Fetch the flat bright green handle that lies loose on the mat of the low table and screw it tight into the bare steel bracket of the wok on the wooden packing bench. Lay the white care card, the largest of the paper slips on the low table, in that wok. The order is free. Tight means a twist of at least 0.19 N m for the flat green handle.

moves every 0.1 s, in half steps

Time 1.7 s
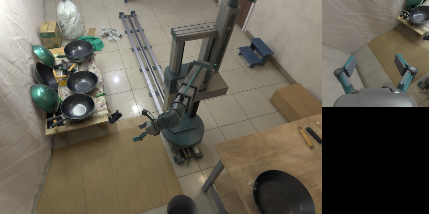C553 R483761399422562499524531592096e538732421

hold
B498500498
B494500492
B489500483
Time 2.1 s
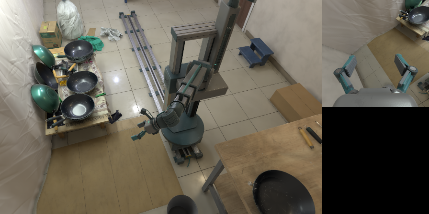C553 R480761402422562501525531592096e536732423

B483500474
B478499466
B473499458
B468498451
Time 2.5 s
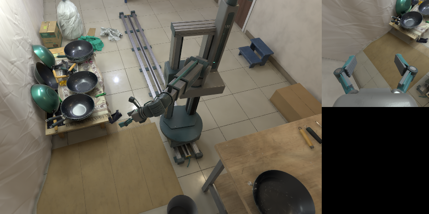C553 R462761425422562509536531588096e521732437

B464495444
B461494439
B459493433
B458489429
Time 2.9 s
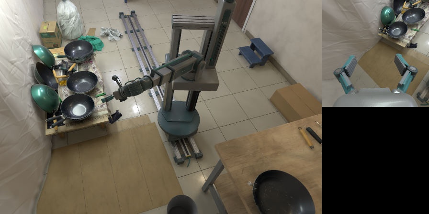C553 R434761467426562524552531579096e496732466

B457486425
B456484422
B458482420
B460480420
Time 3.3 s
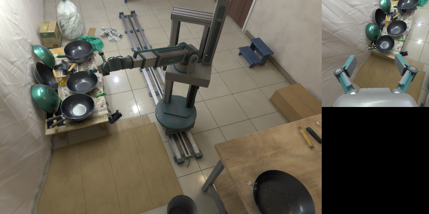C553 R406761523434562541570531565096e467732507

B463478419
B466477420
B470477422
B474477424
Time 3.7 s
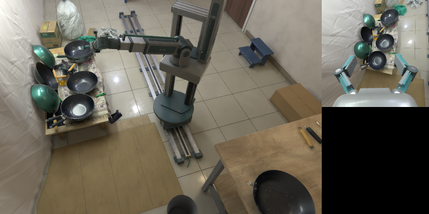C553 R389761581446562556583531546096e445732552

B478478427
B482479432
B486481438
B488484443
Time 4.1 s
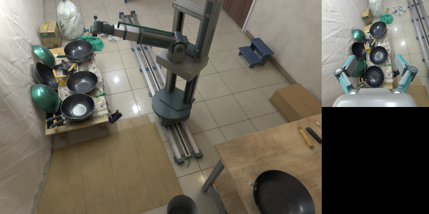C553 R384761628458562566591531528096e432732590

B491487449
B494489457
B495491465
B496493472
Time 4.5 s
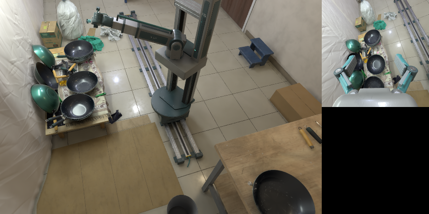C553 R385761655467562571594531516096e428732613

B498495480
B499497489
hold
hold
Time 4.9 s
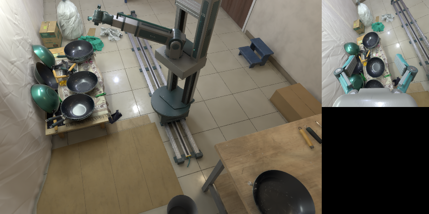C553 R386761661469562572594531513096e427732619

hold
hold
hold
hold
R500506500
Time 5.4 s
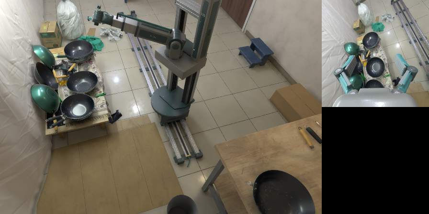C553 R385761661469562572594531514096e427732619

R500514500e500514500
R500524500e500524500
R500532500e500532500
R500538500e500538500
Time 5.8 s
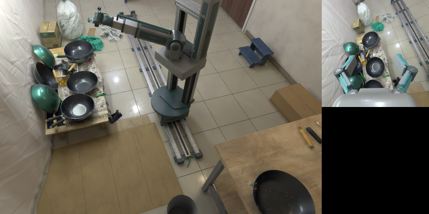C553 R385765661469562572594531514096e427736619

R500546500e500546500
R500556500e502554499
R500558500e500558500
R500556500e502554499
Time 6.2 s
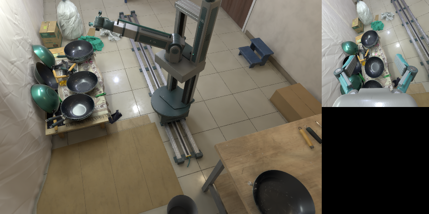C553 R385774661469562572594531514096e427746619

R500552500e500552500
R500550500e500550500
R500550500e500550500
R500552500e500552500
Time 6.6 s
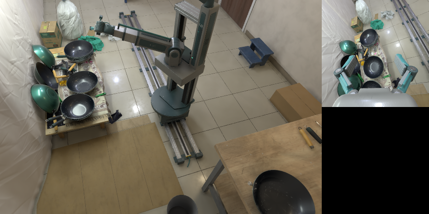C553 R385784661469562572594531514096e427755619

R500552500e500552500
R500550500e500550500
R500550500e500550500
R500548500e500548500
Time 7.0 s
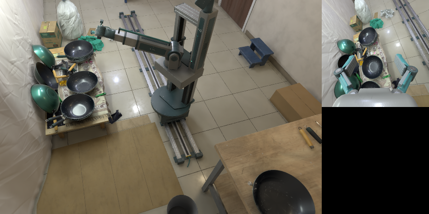C553 R385793661469562572594531514096e427764619

R500548500e500548500
R500550500e500550500
R500550500e500550500
R500548500e500548500
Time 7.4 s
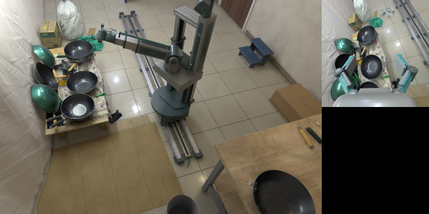C553 R385802661469562572594531514096e427773619

R500546500e500546500
R500546500e500546500
R500546500e500546500
R500546500e500546500
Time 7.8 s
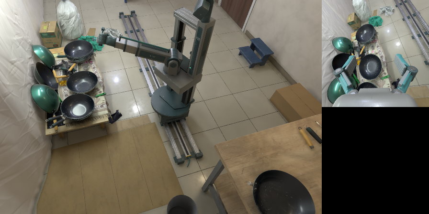C553 R385810661469562572594531514096e427782619

R500550500e499550498
R500548500e500548500
R500548500e500548500
R500546500e500546500
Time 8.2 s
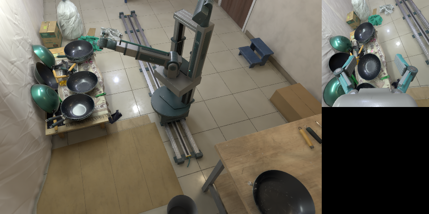C553 R385819661469562572594531514096e427790619

R500546500e500546500
R500546500e500546500
R500546500e500546500
R500546500e500546500
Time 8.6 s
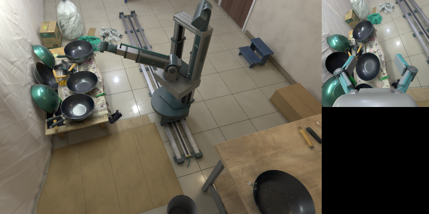C553 R385828661469562572594531514096e427799619

R500546500e500546500
R500548500e500548500
R500550500e500550500
R500548500e500548500
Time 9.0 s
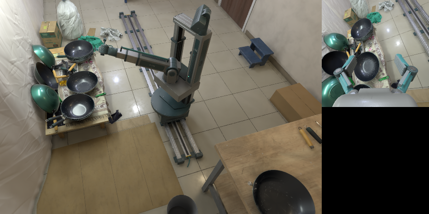C553 R385836661469562572594531514096e427807619

R500542500e500544500
R500534500e500536500
R500526500
R500516500
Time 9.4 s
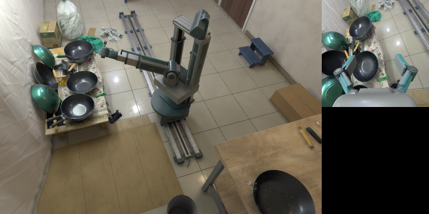C553 R385843661469562572594531514096e427814619

hold
R500506500
hold
hold
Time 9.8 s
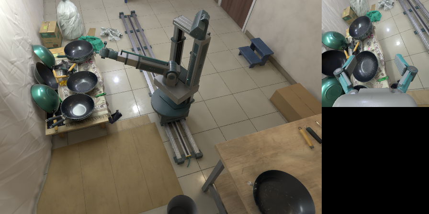C553 R385844661469562572594531514096e427815619

hold
R483506505492502502497
R464516512485506506491
R434530523476512511500
R415540530468516513488
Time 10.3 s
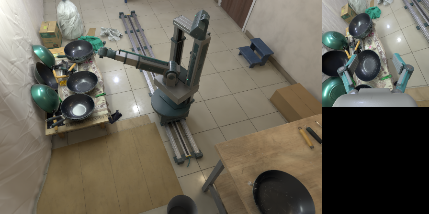C553 R380846663469567568593535508087e421815623

R402550536462518513500
R401556540460520513492
R402562542460522513500
R404564544462524513493
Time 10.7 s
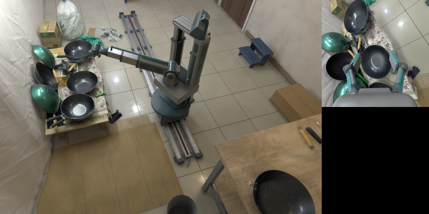C553 R362856670471579555590542487074e403817635

R407568547462524511500
R410568548462524511493
R415570553462524511500
R417572553463526510493
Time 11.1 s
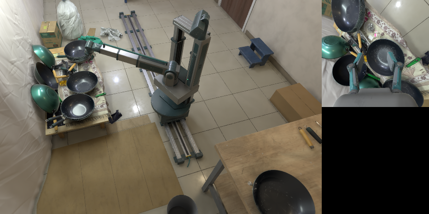C553 R346868678472588539583542463062e386822651

R420574556463526508500
R423576557463528508494
R425578559463528508500
R428578562465530508494
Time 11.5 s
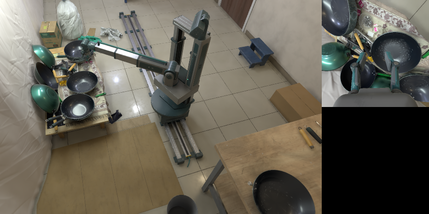C553 R331882689473594523572535441051e371831669

R433580563465530508500
R435580564464530506494
R438582567464530506500
R440584569466530505494
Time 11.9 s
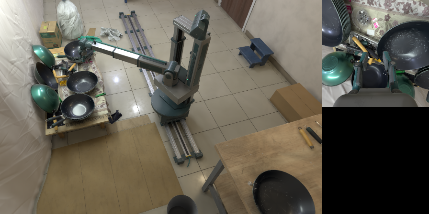C553 R319897700472596507558523422041e359843687

R445588572466530505500
R449590570468530505494
R458596564472526504500
R465600553476522503495
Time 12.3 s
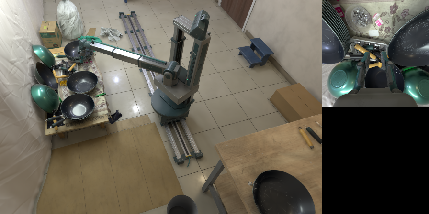C553 R310913713469595493542507409030e350858706

R479604535484516501500
R487600520490510501500
R496582507
R499558502
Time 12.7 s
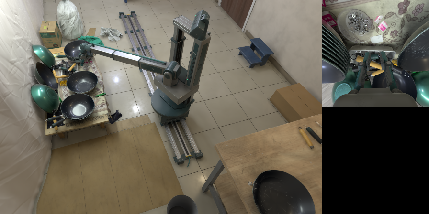C553 R307931717468594488535499406025e348874714

R500530500
hold
hold
hold
hold
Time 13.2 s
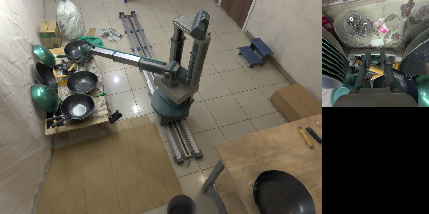C553 R307935717468594488535500406025e348878714

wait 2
R495516495500494500500
R492536492500488500500
R484560486500480500500
R481572483500476500500
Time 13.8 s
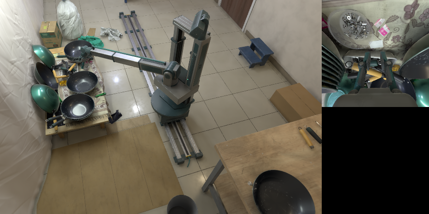C553 R306940716469594486541500409025e346883714

R479572483500480500500
R482562488500488500500
R488544493
R492532494
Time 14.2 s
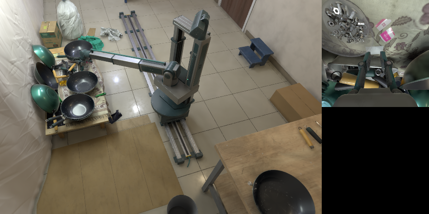C553 R302951714470594483549500413025e341893713

R495518495
hold
hold
R500500500
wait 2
R500502500
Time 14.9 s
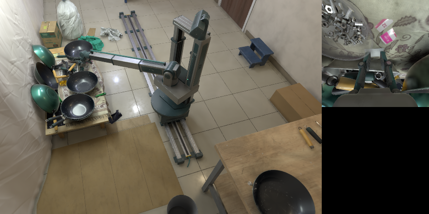C553 R302954713470594483549500413025e341895713

R498504501
R498508499
R498508499
R498508499
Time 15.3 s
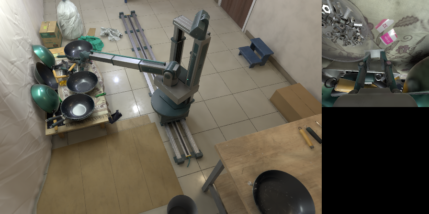C553 R301955713470594483549500413025e340896712

R498506499
R498508499
R498508499500498500497
R498506499
hold
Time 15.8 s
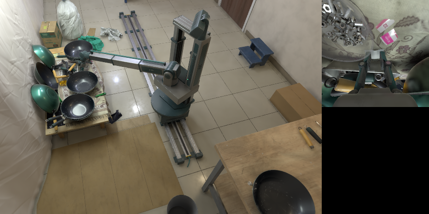C553 R301955713470594483549500413023e340896712

hold
hold
hold
R499508498498500501490
R499508498498500501490
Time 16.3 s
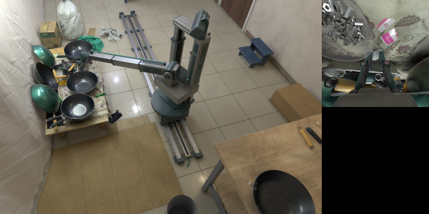C553 R301955713470594483549500413014e340896712

R499506498500500500491
R501506498500500500493
R501508498
hold
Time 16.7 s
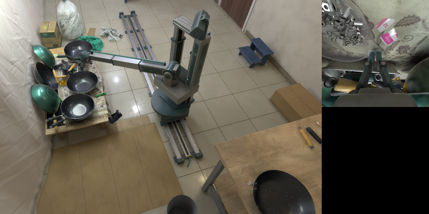C553 R301955713470594483550501413004e340896712

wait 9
R499508498
hold
hold
hold
hold
R500506500
hold
R500508500499500498495
hold
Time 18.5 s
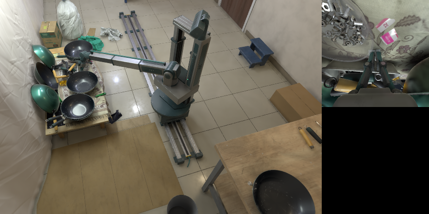C553 R301955713470594483550500413003e340896712

hold
hold
hold
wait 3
R502488499
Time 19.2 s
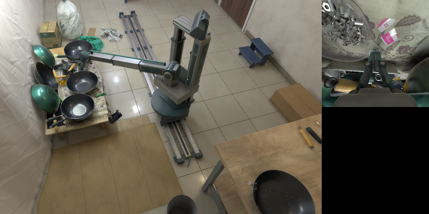C553 R301955713470594483549500413001e340896712

R506470500
R513440501
R521420500
R532408495
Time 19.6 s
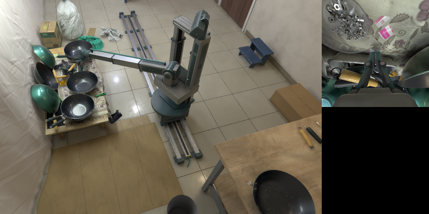C553 R303946713470594483549500413001e342888712

R540404489
R548402480
R552402477
R555402474
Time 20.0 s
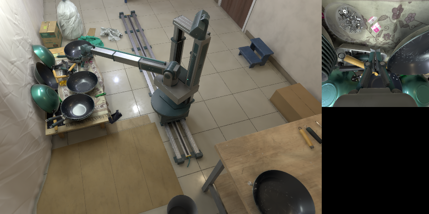C553 R311929710470594483549500413001e350872709

R555404474
R551412475
R543422477
R532442483
